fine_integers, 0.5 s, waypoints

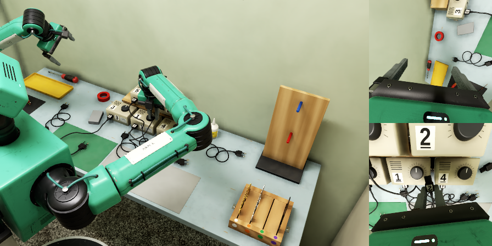R 619 -6 111, 3 1 -100, 40 -92 1, 19. L 496 374 331, 51 15 -84, -83 -16 -53, 110. Base. Camera -150 -793 1069, 58 46 -67, 64 -77 2
61896,-607,11126,-30729,-6465,-561,1860,49578,37432,33142,-20523,16643,-4356,11000,0,0,0

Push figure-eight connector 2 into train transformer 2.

64648,195,10533,-31312,-3664,51,0,49556,37437,33152,-20519,16646,-4360,11000,-4,-4,-3
